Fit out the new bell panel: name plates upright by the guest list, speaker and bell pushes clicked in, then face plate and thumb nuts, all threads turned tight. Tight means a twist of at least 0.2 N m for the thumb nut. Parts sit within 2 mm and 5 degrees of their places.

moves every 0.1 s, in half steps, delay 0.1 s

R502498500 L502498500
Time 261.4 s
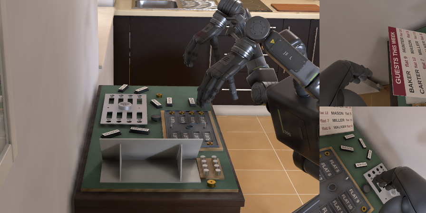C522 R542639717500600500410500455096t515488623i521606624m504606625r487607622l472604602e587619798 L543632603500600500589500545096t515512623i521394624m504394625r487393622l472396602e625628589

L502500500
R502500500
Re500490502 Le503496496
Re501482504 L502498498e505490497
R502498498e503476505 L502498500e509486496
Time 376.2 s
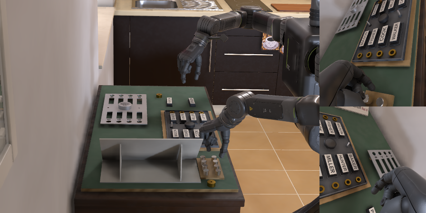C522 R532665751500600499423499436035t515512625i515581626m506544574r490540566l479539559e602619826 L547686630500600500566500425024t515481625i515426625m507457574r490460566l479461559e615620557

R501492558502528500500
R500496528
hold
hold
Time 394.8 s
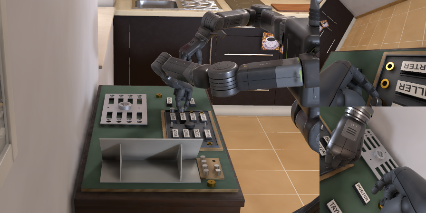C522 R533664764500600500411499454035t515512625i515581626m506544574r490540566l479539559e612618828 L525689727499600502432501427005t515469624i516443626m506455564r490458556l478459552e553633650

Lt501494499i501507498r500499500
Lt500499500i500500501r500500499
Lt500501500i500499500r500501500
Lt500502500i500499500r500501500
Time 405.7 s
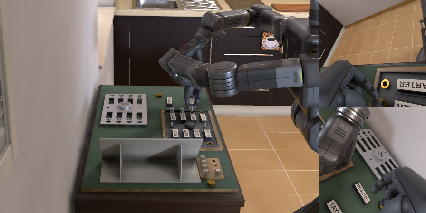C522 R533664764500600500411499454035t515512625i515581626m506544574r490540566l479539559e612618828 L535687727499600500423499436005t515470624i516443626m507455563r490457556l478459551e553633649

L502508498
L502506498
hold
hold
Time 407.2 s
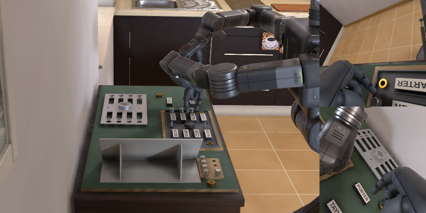C522 R533664764500600500411499454035t515512625i515581626m506544574r490540566l479539559e612618828 L535689727499600500423499436022t515480624i515430626m507456565r490458558l479461554e553634649

Lt500499500r500502503l501500502
Lr500502503
Lm500500502r500501503l501500502
L502494498r500500502l500500502
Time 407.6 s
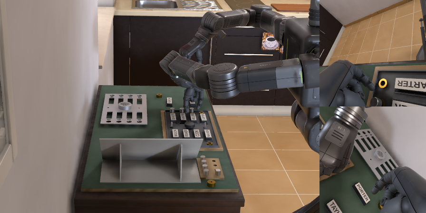C522 R533664764500600500411499454035t515512625i515581626m506544574r490540566l479539559e612618828 L535689727499600500423499436025t515481624i514425626m507457573r490461563l479461557e553634649

L498482496
L492468492r500499501
L477468481r500499501
L466482470500500498500
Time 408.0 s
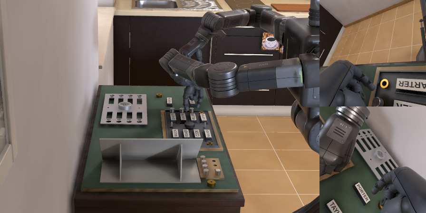C522 R533664764500600500411499454035t515512625i515581626m506544574r490540566l479539559e612618828 L534686727499600500423499437025t515481624i514425626m507457574r490461565l478461559e553633649

L468502472
L481518483
L492528494
L496532496
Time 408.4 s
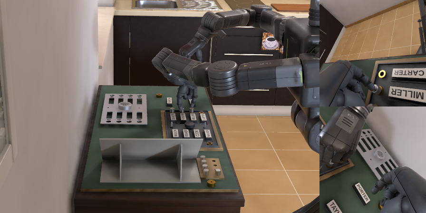C522 R533664764500600500411499454035t515512625i515581626m506544574r490540566l479539559e612618828 L528686723500600500423500436025t515481624i514425626m507457574r490460566l478461559e553632649

L496532496i500501500
Li500501500
hold
L494530494496498504500
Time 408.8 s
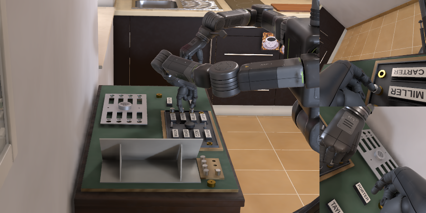C522 R533664764499600500411499454035t515512625i515581626m506544574r490540566l479539559e612618828 L529686723502600502422502437024t515481624i515426625m507457574r490460566l478461559e553633650

Li500500501
L494528494
L496516494e498496498
L500496496e496484494
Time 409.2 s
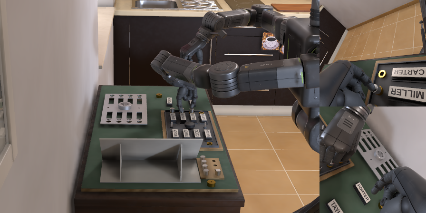C522 R533664764499600500411499454035t515512625i515581626m506544574r490540566l479539559e612618828 L529686723502600502423503437024t515481624i515426624m507457574r490460566l478461559e553634650

L502478492
L505464486498498504500i500501501
L510458457502494506500
L519464413506490506500i500500499
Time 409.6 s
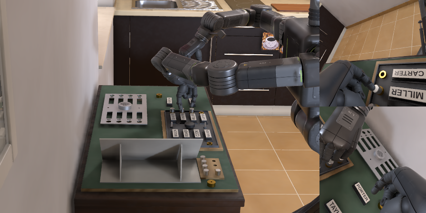C522 R532664764500600500411499454035t515512625i515581626m506544574r490540566l479539559e612618828 L528683722501600500423501436024t515481624i515426626m507457574r490460566l478461559e552631647

L527476375508486508500i500500499e509498338
L532490358510486509500e528500327
L532496352510486509500e548504330
L534498354508486506500e563506343
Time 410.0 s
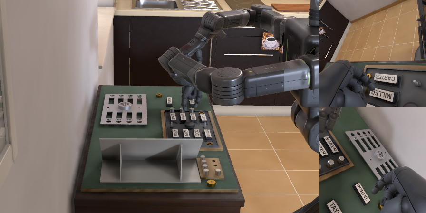C522 R533664763500600500411499454035t515512625i515581626m506544574r490540566l479539559e612618828 L532678701495600505429499430024t515481624i515426625m507457574r490460566l478461559e554630618

L534498356508486506500e576504356
L532500356508486508500e590500367
L532500354508486508500e603494374
L532500354508484508500
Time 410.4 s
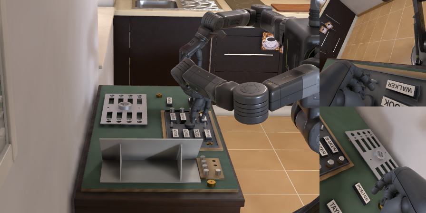C522 R533664764499600500411499454035t515512625i515581626m506544574r490540566l479539559e612618828 L537678673488599510436500423024t515481624i515426625m507457574r490460566l478461559e568630588

L532498354506484508500
L530500353506486508500
L530500353506486508500
L530500355505486510500
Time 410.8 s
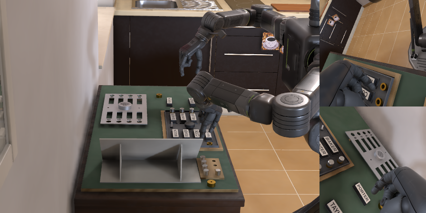C522 R533664763500600500411499454035t515512625i515581626m506544574r490540566l479539559e612618828 L542678644481597513444500417024t515481624i515426625m507457574r490460566l478461559e591629567

L530506357505486510500
L530516365503486510500
L524528391504488506500
L514534433502490504500
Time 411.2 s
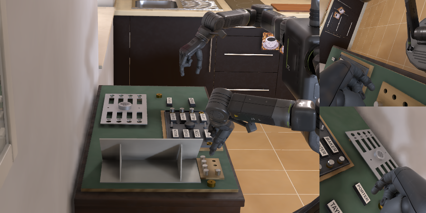C522 R533664763499600500411499454035t515512625i515581626m506544574r490540566l479539559e612618828 L547679616472595515453500412024t515481624i515426625m507457574r490460566l478461559e614625557

L506534470502494502500
L500526492500498502500
L498514498
hold
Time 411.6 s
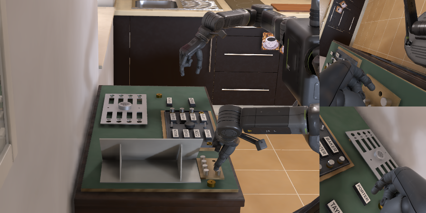C522 R533664763499600500411499454035t515512625i515581626m506544574r490540566l479539559e612618828 L549686606469594515457500410024t515481624i515426625m507457574r490460566l478461559e621624556

hold
L500498502
hold
L500500502t500497500i500502500
L500514502t500495500i500504500
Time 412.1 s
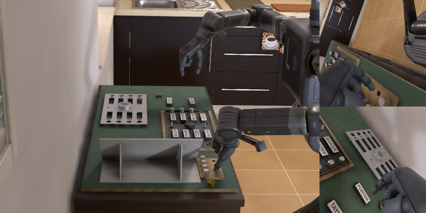C522 R533664763499600500411499454035t515512625i515581626m506544574r490540566l479539559e612618828 L549686606469594515457500410024t515481624i515426625m507457574r490460566l478461559e620624556

L500526502t500495500i500504500
L498526502t500495500i500504500
L500518500t500496500i500504500
Lt500496500i500504500
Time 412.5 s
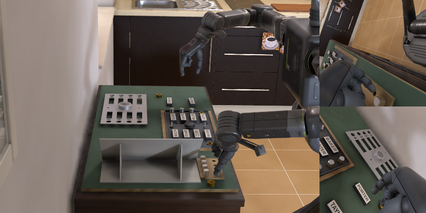C522 R533664763499600500411499454035t515512625i515581626m506544574r490540566l479539559e612618828 L549690607469594515457500410017t515475624i515430625m507457574r490460566l478461559e620625556

L500502500t500496500i500504500
Lt500496500i500504500
Lt500496500i500504500
Lt500496500i500504500
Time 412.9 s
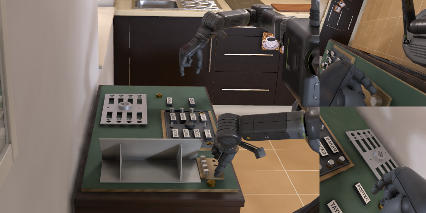C522 R533664763499600500411499454035t515512625i515581626m506544574r490540566l479539559e612618828 L549691607469594515457500410010t515471624i515434625m507457574r490460566l478461559e619625556

Lt500496500i500504500
Lt500495500i500505500
L500496502t500500499i500503500
L500482502t501496499i501504499
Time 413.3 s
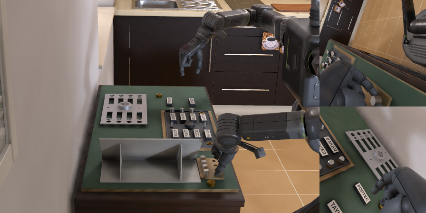C522 R533664763499600500411499454035t515512625i515581626m506544574r490540566l479539559e612618828 L549691607469594515457500410005t515467625i515438626m507457574r490460566l478461559e619625556

L500466508t501491497i501508497m500500497r500500497l500499498
L498450538500502500500t501489497i502509497l501500497e492486500
L496444576500504500500t501488497i502510497m500500497r500500497l501499497
L492458612500506500500m500500497r500500497l501499498
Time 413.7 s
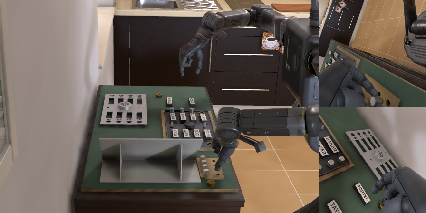C522 R533664763499600500411499454035t515512625i515581626m506544574r490540566l479539559e612618828 L549686609469594515456500410003t515467624i516440625m507457572r490460563l478460557e619624556

L491480630500506498500i501510497m500500497r500500497l501499498
L490494640500506498500m500500497l500500498
L490498640500506500500m500500497r500500497l500500498
L492498640i502511496m500500497l500500498
